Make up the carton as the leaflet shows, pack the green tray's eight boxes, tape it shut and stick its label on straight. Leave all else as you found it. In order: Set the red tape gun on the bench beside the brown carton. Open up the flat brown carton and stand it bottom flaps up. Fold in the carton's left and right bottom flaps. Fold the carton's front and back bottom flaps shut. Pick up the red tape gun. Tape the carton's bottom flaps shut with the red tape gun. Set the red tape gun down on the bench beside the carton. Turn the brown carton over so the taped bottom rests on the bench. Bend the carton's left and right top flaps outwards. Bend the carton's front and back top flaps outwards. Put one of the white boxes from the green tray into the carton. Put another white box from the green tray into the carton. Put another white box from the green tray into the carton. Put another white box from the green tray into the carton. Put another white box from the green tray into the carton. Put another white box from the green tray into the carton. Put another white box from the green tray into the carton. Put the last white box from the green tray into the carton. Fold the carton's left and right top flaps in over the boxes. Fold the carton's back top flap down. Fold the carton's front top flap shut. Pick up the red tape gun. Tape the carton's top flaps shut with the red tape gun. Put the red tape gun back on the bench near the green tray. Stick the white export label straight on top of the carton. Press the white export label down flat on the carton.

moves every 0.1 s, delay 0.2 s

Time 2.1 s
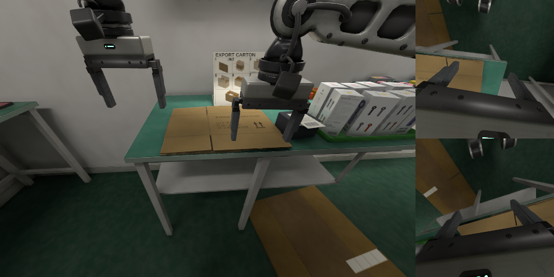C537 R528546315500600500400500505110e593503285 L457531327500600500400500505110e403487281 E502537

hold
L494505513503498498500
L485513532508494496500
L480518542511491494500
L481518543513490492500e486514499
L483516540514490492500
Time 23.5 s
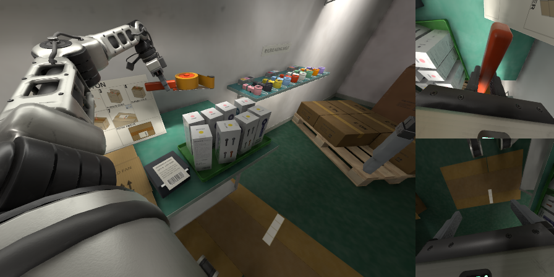C540 R576545276500600500426500568110e606502212 L453557410532594510470500595022e424516334 E542540

B431498530
B431498529
B432498528
B435499527
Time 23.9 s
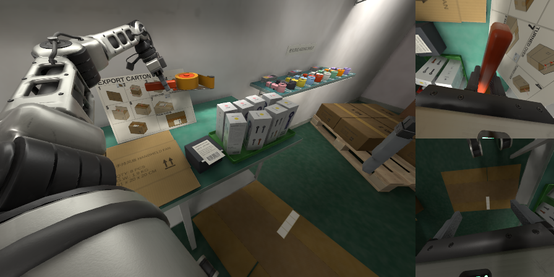C540 R576545277500600500426500568110e606502212 L454557410532594510470500595022e424516334 E542540

B438499527
B442499525
B446498523
B451499521
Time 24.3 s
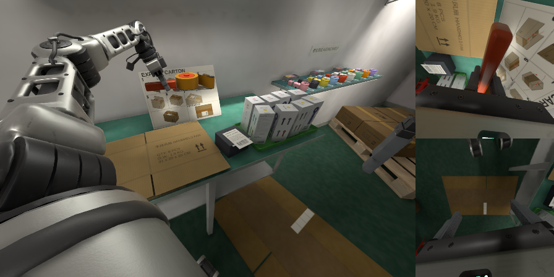C540 R576545277500600500426500568110e606502212 L454557410533594510470500595022e424516334 E542540

B456499519
R501500499 L502499501 B462499516
R501500499 B468500513
B474500511
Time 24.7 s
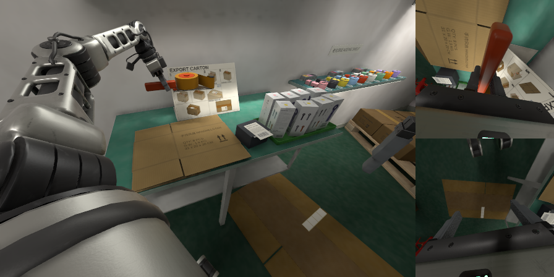C540 R576545277500600500426500568110e606502212 L454557410533594510470500595022e424516334 E542540

B481500508
B488500505
hold
hold
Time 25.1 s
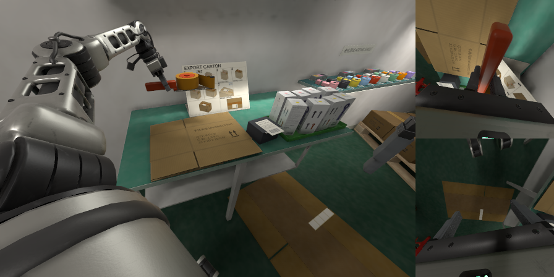C540 R576545276500600500426500568110e607502212 L454557410533594510470500595022e425516334 E542540

hold
hold
hold
hold
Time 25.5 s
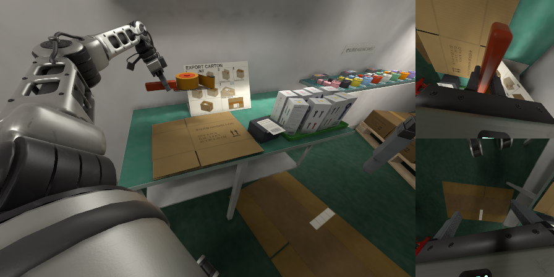C540 R576545276500600500426500568110e606502212 L454557410532594510470500595022e424516334 E542540

hold
L494520503500498497500
L487541507499496495500
L481549507499494493500
L479545504499492493500
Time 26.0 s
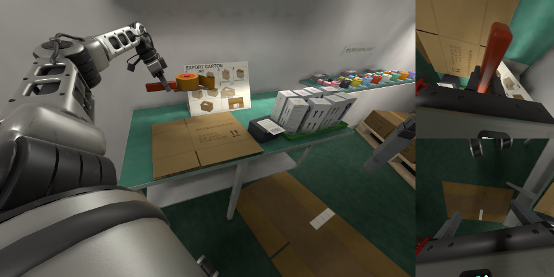C540 R576545276500600500426500568110e606502212 L453560411533594510469501595022e424517335 E542540

L473541499499490493500
L467537497499488493500
L460529495499485495500
L456521494499483497500
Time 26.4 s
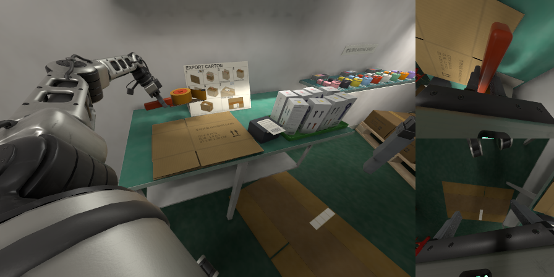C540 R576545276500600500426500568110e606502212 L444582413540591512458507591022e421526334 E542540

L456514494499482498500
L456511496500482500500
L460509498500483502500
L464509499500483504500
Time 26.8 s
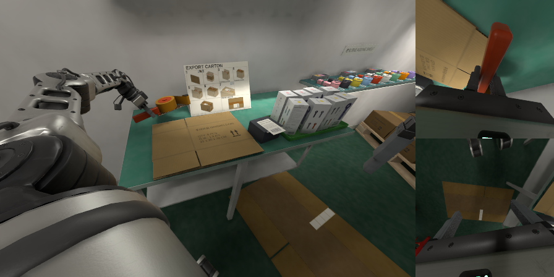C540 R576545276500600500426500568110e606502212 L425593410541589520437512577022e414530330 E542540

L469509499500483505500
L474510499500483506500
L481512499501484506500
L487513499501486506500
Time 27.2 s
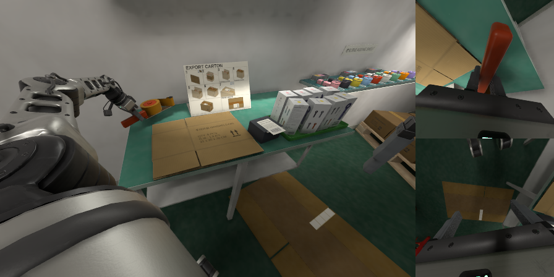C540 R576545276500600500426500568110e606502212 L409598410528592528418508557022e410531326 E542540

L493514499501491504500
L498515500
L500516501
L500515501
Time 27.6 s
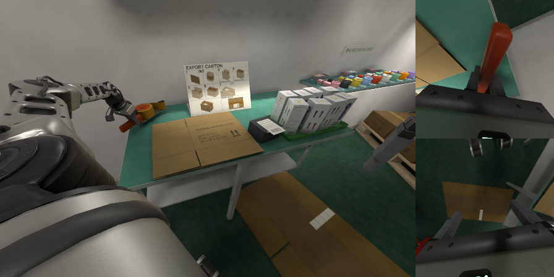C540 R576545276500600500426500568110e606502212 L402604409514594531408501538022e407532324 E542540

L500509500
L500503500500500501532
hold
hold
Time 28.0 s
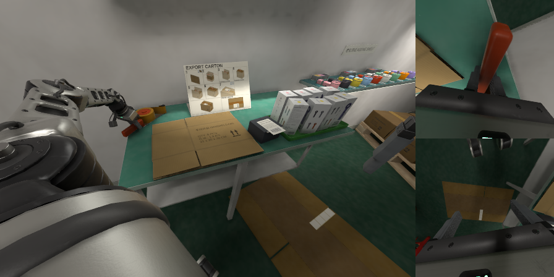C540 R576545276500600500426500568110e606502212 L402610409514594532408501538022e410533326 E542540

hold
hold
hold
L500487500
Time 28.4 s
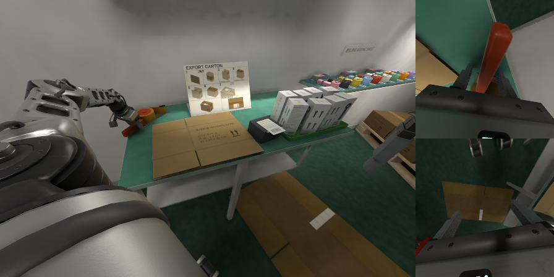C540 R576545276500600500426500568110e606502212 L402611410513594531408500538054e410533327 E542540

L500473500
L499468500
L500472499500501501500
L499485496499508502500
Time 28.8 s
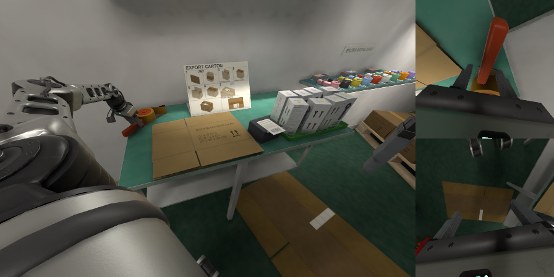C540 R576545276500600500426500568110e606502212 L402603410513594532408500538054e408532324 E542540

L498498492498515503500
L498504491497518503500
L499504491498519503500
L501503492498519504500
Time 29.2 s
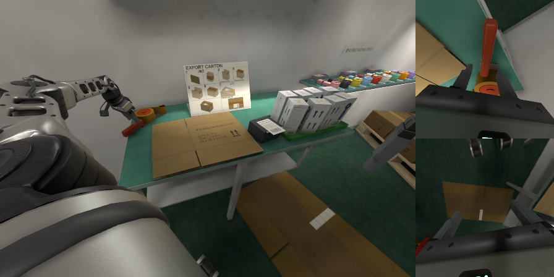C540 R576545276500600500426500568110e606502212 L402598407514595528415498552054e405532322 E542540

L502503493498518504500
L504502495499518504500
L505502496499518504500
L507501496499518503500
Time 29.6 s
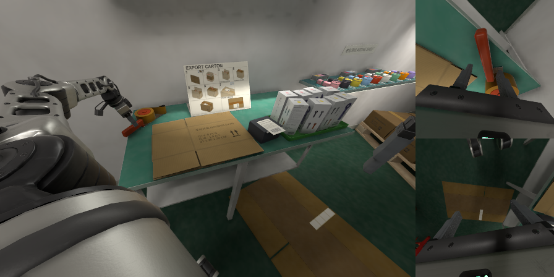C540 R576545276500600500426500568110e606502212 L402599404516597521433495574054e406532323 E542540

L508501497499518503500
L508500497499518504500
L509499498500518504500
L511499499500519503500
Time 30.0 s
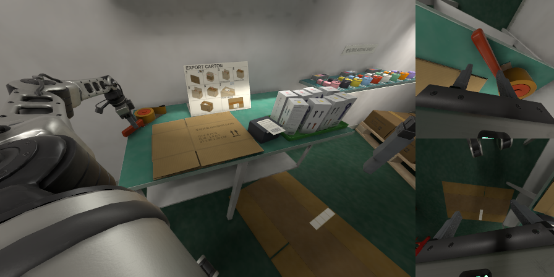C540 R576545276500600500426500568110e606502212 L405600402516598515457493590054e407531324 E542540

L512499499500519504500
L513499499501518504500
L514498499501518503500
L514498500501518503500
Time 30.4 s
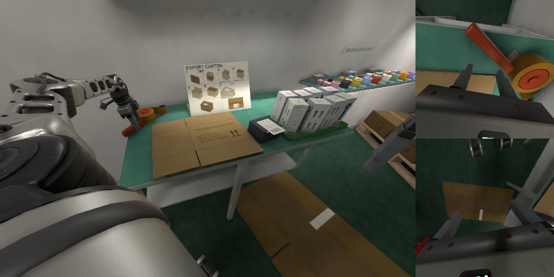C540 R576545276500600500426500568110e606502212 L410599402513599511485491598054e408531325 E542540

L516498501501518504500
L517497501501518504500
L517496501501518503500
L518496500502518503500
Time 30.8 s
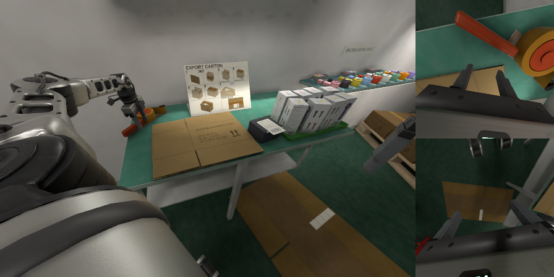C540 R576545276500600500426500568110e606502212 L417598402511599509514489599054e409531325 E542540

L519497500502518503500
L520496501502518503500
L521496501502519503500
L521496500502518504500
